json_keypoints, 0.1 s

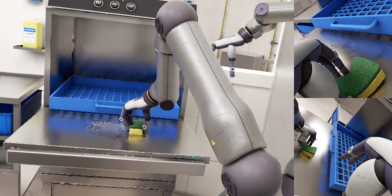R 442 -220 268, 11 7 -99, 82 56 13, 106, tips 16 -12 136, 28 115 137, 5 116 138, -18 116 134. L 572 47 26, 13 -16 -98, -94 -34 -7, 40, tips 17 -18 138, 25 -77 138, 5 -73 139, -13 -68 134. Camera -219 730 405, 72 -65 -24, -65 -75 11
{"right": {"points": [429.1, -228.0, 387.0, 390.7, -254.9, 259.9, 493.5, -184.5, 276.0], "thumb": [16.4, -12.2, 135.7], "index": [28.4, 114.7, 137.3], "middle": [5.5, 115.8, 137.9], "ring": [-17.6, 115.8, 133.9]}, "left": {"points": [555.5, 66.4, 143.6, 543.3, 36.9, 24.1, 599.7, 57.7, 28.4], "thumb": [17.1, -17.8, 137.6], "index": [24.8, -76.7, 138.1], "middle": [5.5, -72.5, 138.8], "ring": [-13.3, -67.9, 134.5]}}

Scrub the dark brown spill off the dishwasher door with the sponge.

{"right": {"points": [429.5, -227.4, 386.9, 391.1, -254.5, 259.8, 493.9, -184.1, 275.9]}, "left": {"points": [586.2, 83.5, 140.8, 579.9, 56.8, 21.8, 622.6, 72.5, 24.7], "thumb": [16.7, -26.5, 137.3], "index": [24.6, -72.7, 137.5], "middle": [5.5, -68.6, 136.9], "ring": [-12.7, -66.7, 133.3]}}
